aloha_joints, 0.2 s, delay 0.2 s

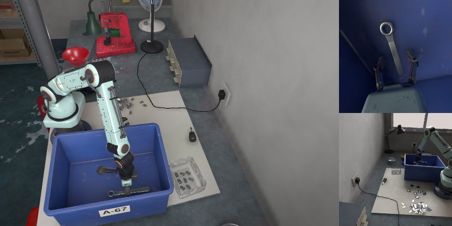R joints 29 49 -20 112 -15 21 -47, 263 -242 25, 0 0 -100, -17 98 0, 53. Camera 354 -654 858, 6 70 -71, 100 -2 7
[0.506, 0.849, -0.340, 1.951, -0.267, 0.359, -0.814, 0.57]

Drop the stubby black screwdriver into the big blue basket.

[0.453, 0.654, -0.373, 1.988, -0.255, 0.518, -0.861, 0.57]
